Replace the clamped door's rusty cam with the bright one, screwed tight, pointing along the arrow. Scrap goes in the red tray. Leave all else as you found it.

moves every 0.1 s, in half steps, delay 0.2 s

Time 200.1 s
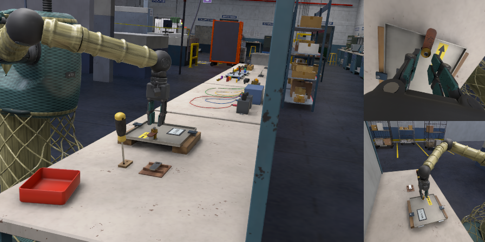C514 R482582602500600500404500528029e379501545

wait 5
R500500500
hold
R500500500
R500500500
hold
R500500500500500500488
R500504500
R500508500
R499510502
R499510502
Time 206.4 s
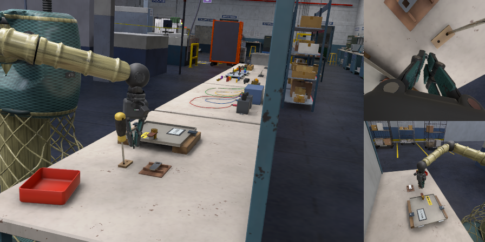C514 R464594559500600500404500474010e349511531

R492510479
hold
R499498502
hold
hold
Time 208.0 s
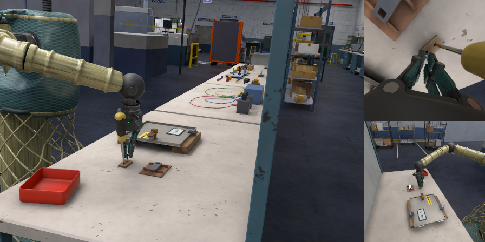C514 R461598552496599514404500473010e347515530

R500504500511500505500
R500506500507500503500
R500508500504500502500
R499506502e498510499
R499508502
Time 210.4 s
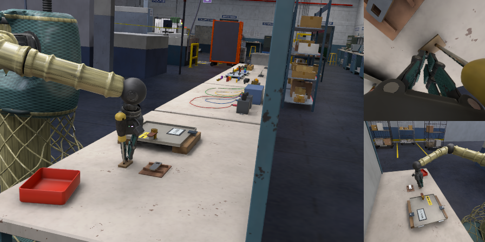C514 R461599552493597524404499473010e348518530

hold
R500500500
hold
R502502501
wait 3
R500502500
hold
R501502498
R503502499
R503502503
hold
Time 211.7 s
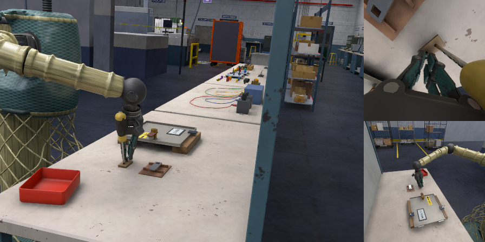C514 R461600552492597524404499473010e348518531

R499500506
hold
R497500503
hold
R498502499
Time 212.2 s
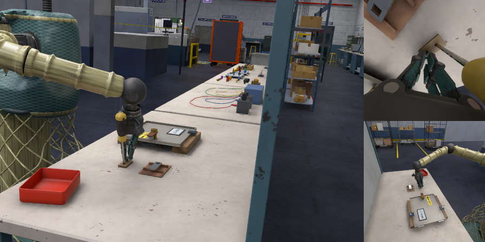C514 R461599552493597524404499473010e348517530

R499502497
hold
R501502498500500500500
R502502501
hold
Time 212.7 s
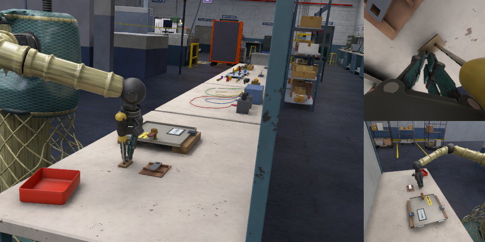C514 R461599552493597524404499473010e348518530

hold
R501498503495500498500
R501498503487500494500
R501498503481500494500
R500498504476500494500
R500498504475500493500
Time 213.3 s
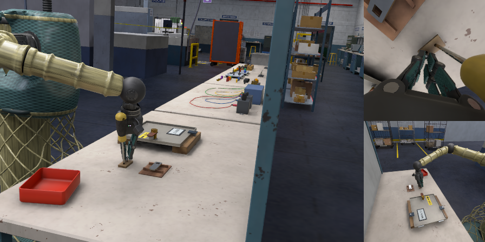C514 R461600552495598518404500473010e347515530

R499500502477500492500
R499500502485500495500
hold
hold
hold
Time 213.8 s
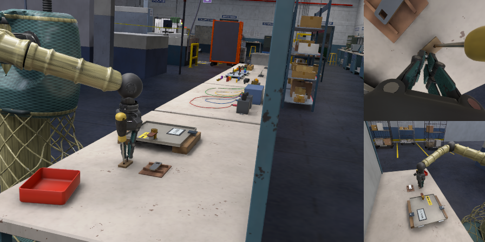C514 R461599552500600500404500474010e346512531

hold
R501504503
R501508503
R500510500
R500508500
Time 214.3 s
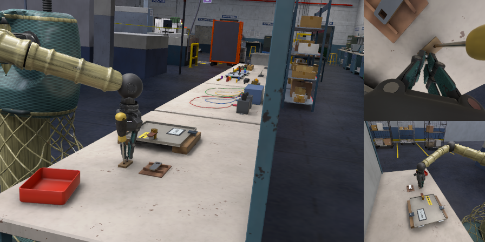C514 R461601553500600500404500474010e347512531

R499506502
R501506503e496508498
R501508503e496510498
R500506500
R500500500
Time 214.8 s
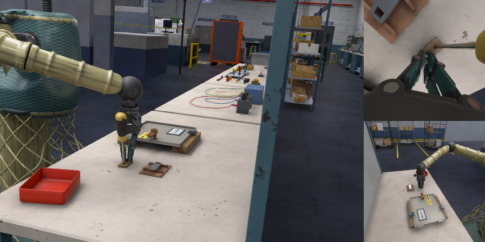C514 R461602553500600500404500474010e347514531

hold
hold
hold
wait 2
R499500502500498500513
hold
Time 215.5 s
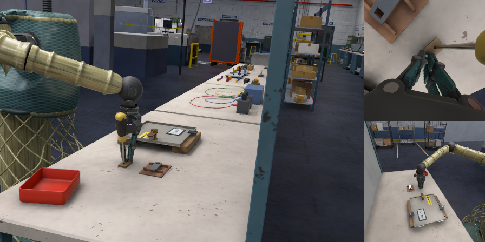C514 R461602552500600500404500474010e347513531

hold
hold
R503486503500502500500
R503468508
R511452525500504500506
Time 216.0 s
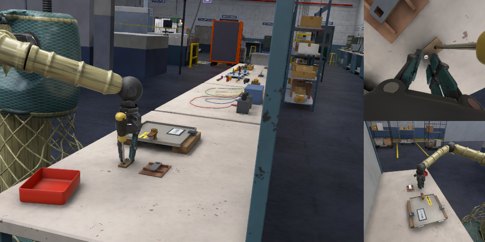C514 R461601553500600500404500474023e347513531

R522448549500510500500
R532450569500514500511e535474514
R535452577500516500500e545480516
R535456582500520500504e550474520
R536462585500526500500e555472525
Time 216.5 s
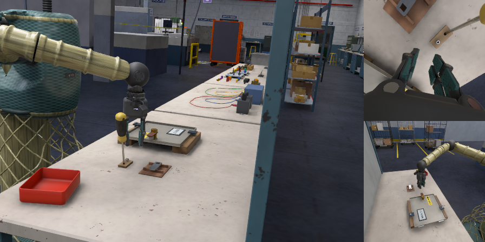C514 R467588566500600500401500483036e354506534

R537474587500536500500e558480526
R539484588500546500500e563480531
R537496587500546500500e563486531
R534502586500536500500e560490532
R524504572500522500503e549494527
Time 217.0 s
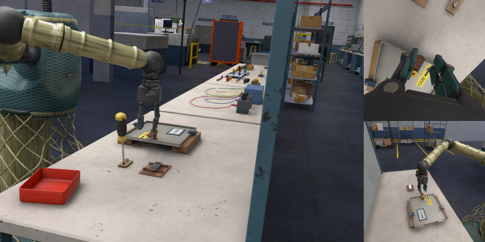C514 R478582590500600499402500518040e370500541

R516506556500512500503
R509504533503504499503
hold
R501500503
hold
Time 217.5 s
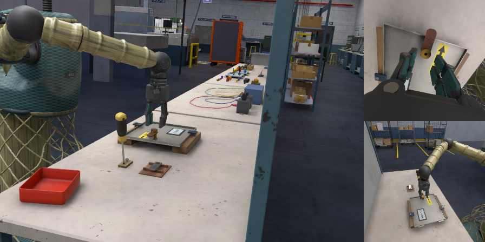C514 R482584602500600500404500529043e379499546

hold
hold
hold
R500510500498500499497
R499520502
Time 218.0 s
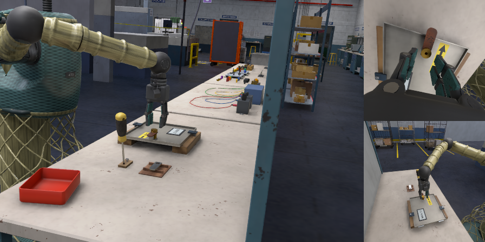C514 R482584602500600500404500529043e379499546

R499522502500500500496
R499518502
R500510500
hold
hold
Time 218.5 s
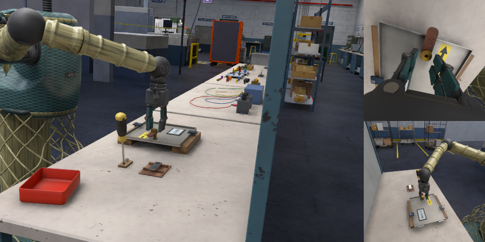C514 R482588602500600500404500529038e380501546

R501500503500500500462
hold
hold
hold
hold
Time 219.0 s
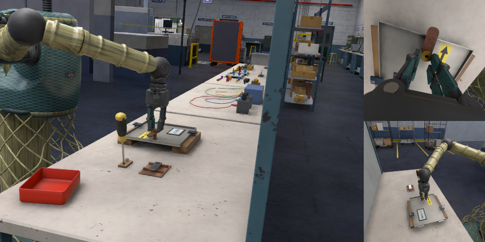C514 R482588602500600500404500529025e380501546

hold
R499490502
R500482504e498498499
R501482513
R501490527
R503500543
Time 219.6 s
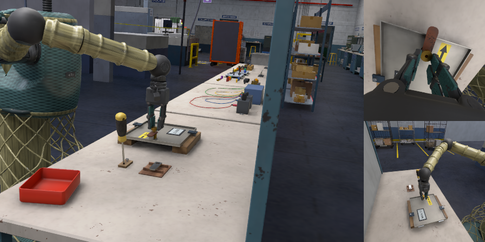C514 R482586604500600500404500529025e380500546

R504512554e529504518
R503528552e530516516
R503540543
R501536527
R501528518
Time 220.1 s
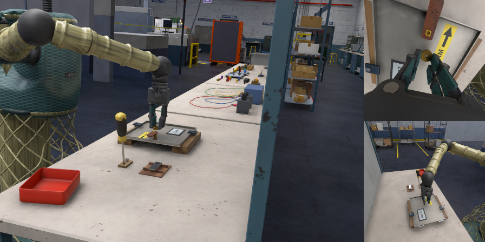C514 R483591616500600500404500529025e387502550

R500518509
R500512504500500500517
hold
R500502500
hold
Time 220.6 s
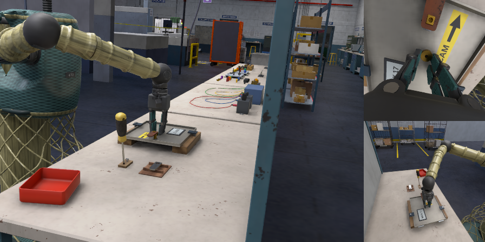C514 R483596618500600500404500529041e389503551

hold
hold
R500482496
R502466486e489490495
R501468459e476494485
R498482431e466498478
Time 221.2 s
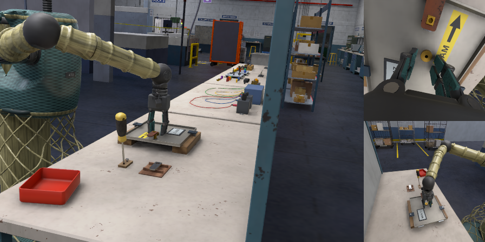C514 R483594617500600500404500529042e388502551

R492492420e458504472
R487498426e456508471
R485500445
R489500462
R496500480
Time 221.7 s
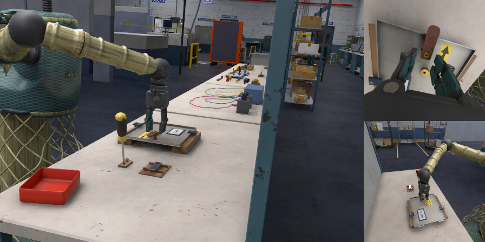C514 R481590599500600500404500529042e377503544

hold
hold
R499500502500500500460
R499500502500500500460
R500500500500500500461
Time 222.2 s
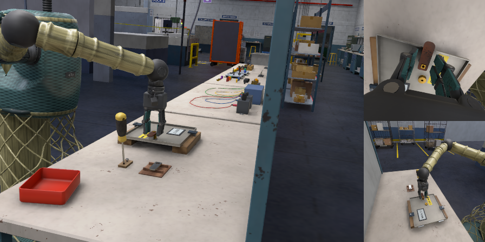C514 R480590596500600500404500529042e376502543

hold
hold
hold
R499490502
R499480502
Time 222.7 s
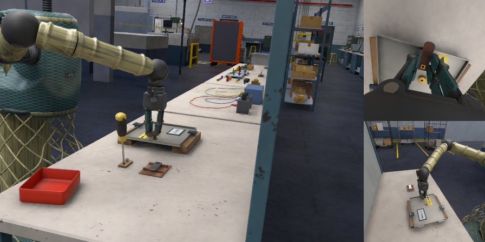C514 R480590596500600500404500529024e376502543

R498464499e494488499
R493456492e485486495
R470462469e461484484
R446474445499500502500e433494469
R431480429e415498464
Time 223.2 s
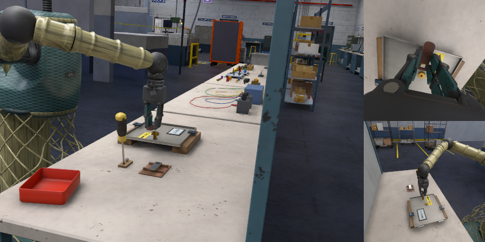C514 R477582593500600500404500529024e371499542

R428482426e410498466
R428484426e407504467
R428486426e404506470
R427490423e404508474
R427494423e409514478
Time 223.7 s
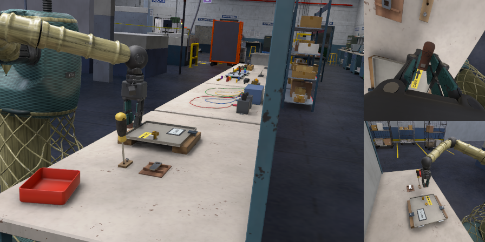C514 R458577573500600500404500528024e346500533

R428496421e405514481
R431498420e410516486
R437498417e419518490
R444498411e426518493
R452500408e436518495
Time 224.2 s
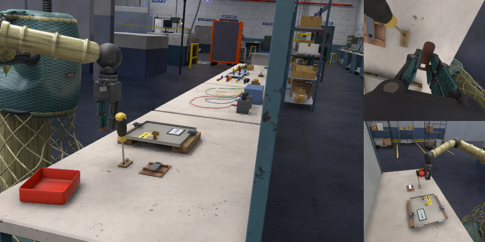C514 R439577551500600500404500528024e321504528

R458502404e444518497
R465502403e459514499
R470502401e465514500
R474504398
R475504396
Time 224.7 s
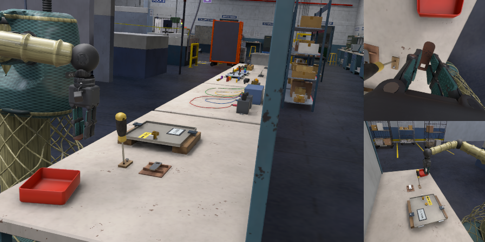C514 R427577524500600500404500528024e307509528

R474508398
R475512401
R477522406e496514498
R480530418e501516498
R485530436e505512498
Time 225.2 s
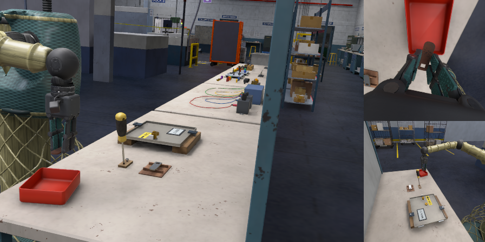C514 R420581497500600500404500528024e304511528

R490522458e503508499
R496510480
hold
hold
hold
